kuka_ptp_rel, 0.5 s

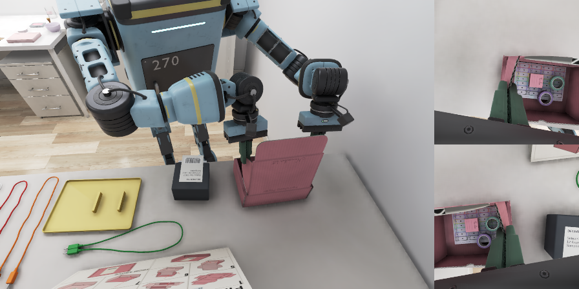R joints 97 5 -87 88 62 -94 93, 498 35 187, 32 -8 -94, -19 -98 2, 2. L joints 65 34 -36 97 51 -98 12, 565 241 185, 32 -13 -94, -42 -91 -1, 2. Torso joints 482. Base. Camera 816 -231 693, -59 32 -74, 46 89 1

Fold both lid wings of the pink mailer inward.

R: PTP_REL {A1 -1.27, A2 -7.27, A3 -7.97, A4 2.42, A5 -13.52, A6 -6.64, A7 27.26}
R: GRIP(0.3)
L: PTP_REL {A1 -15.99, A2 4.05, A3 5.24, A4 16.83, A5 -13.52, A6 12.35, A7 20.93}
L: GRIP(0.1)
